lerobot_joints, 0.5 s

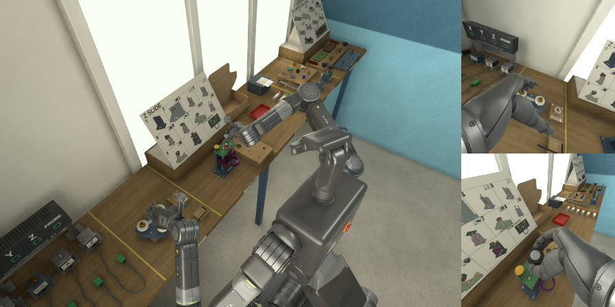R joints 114 27 -101 114 -121 100 -19, 524 -103 223, 56 24 -79, 41 -91 1, 35, tips 15 21 124, 24 70 125, 7 71 125, -10 43 56, -22 42 51. L joints 12 61 13 137 52 -76 94, 440 304 213, 49 -59 -64, -77 -64 0, 96, tips 15 12 123, 21 -106 124, 4 -106 125, -13 -107 122, -28 -104 102. Torso joints 283. Base. Camera -135 555 1145, 47 -48 -74, -73 -68 -2
{"right_j1.pos": 114.0, "right_j2.pos": 27.5, "right_j3.pos": -101.4, "right_j4.pos": 113.5, "right_j5.pos": -121.0, "right_j6.pos": 99.9, "right_j7.pos": -18.7, "right_grip.pos": 37, "right_thumb_x.pos": 14.9, "right_thumb_y.pos": 20.7, "right_thumb_z.pos": 124.2, "right_index_x.pos": 24.0, "right_index_y.pos": 70.5, "right_index_z.pos": 125.4, "right_middle_x.pos": 6.7, "right_middle_y.pos": 71.1, "right_middle_z.pos": 125.3, "right_ring_x.pos": -9.9, "right_ring_y.pos": 43.3, "right_ring_z.pos": 55.6, "right_little_x.pos": -21.9, "right_little_y.pos": 41.7, "right_little_z.pos": 50.7, "left_j1.pos": 11.6, "left_j2.pos": 61.3, "left_j3.pos": 13.4, "left_j4.pos": 136.7, "left_j5.pos": 51.7, "left_j6.pos": -75.9, "left_j7.pos": 94.5, "left_grip.pos": 100, "left_thumb_x.pos": 15.0, "left_thumb_y.pos": 12.0, "left_thumb_z.pos": 123.1, "left_index_x.pos": 21.1, "left_index_y.pos": -105.7, "left_index_z.pos": 124.2, "left_middle_x.pos": 4.0, "left_middle_y.pos": -106.2, "left_middle_z.pos": 125.3, "left_ring_x.pos": -12.6, "left_ring_y.pos": -106.9, "left_ring_z.pos": 121.5, "left_little_x.pos": -28.2, "left_little_y.pos": -104.4, "left_little_z.pos": 102.2, "t1.pos": 282.8, "forward.pos": 0.0, "left.pos": 0.0, "turn_left.pos": 0.0}

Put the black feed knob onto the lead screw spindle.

{"right_j1.pos": 112.8, "right_j2.pos": 26.4, "right_j3.pos": -102.0, "right_j4.pos": 113.5, "right_j5.pos": -121.9, "right_j6.pos": 99.6, "right_j7.pos": -16.8, "right_grip.pos": 21, "right_thumb_x.pos": 17.1, "right_thumb_y.pos": 42.8, "right_thumb_z.pos": 119.1, "right_index_x.pos": 22.5, "right_index_y.pos": 59.2, "right_index_z.pos": 122.6, "right_middle_x.pos": 6.3, "right_middle_y.pos": 59.6, "right_middle_z.pos": 121.4, "right_ring_x.pos": -10.1, "right_ring_y.pos": 43.6, "right_ring_z.pos": 55.4, "right_little_x.pos": -21.5, "right_little_y.pos": 41.7, "right_little_z.pos": 50.7, "left_j1.pos": 11.6, "left_j2.pos": 61.3, "left_j3.pos": 13.5, "left_j4.pos": 136.6, "left_j5.pos": 51.8, "left_j6.pos": -75.9, "left_j7.pos": 94.4, "left_grip.pos": 100, "left_thumb_x.pos": 15.0, "left_thumb_y.pos": 11.9, "left_thumb_z.pos": 123.1, "left_index_x.pos": 21.1, "left_index_y.pos": -105.6, "left_index_z.pos": 124.2, "left_middle_x.pos": 4.0, "left_middle_y.pos": -106.2, "left_middle_z.pos": 125.3, "left_ring_x.pos": -12.6, "left_ring_y.pos": -106.9, "left_ring_z.pos": 121.5, "left_little_x.pos": -28.2, "left_little_y.pos": -104.4, "left_little_z.pos": 102.2, "t1.pos": 282.4, "forward.pos": 0.0, "left.pos": -0.1, "turn_left.pos": 0.0}
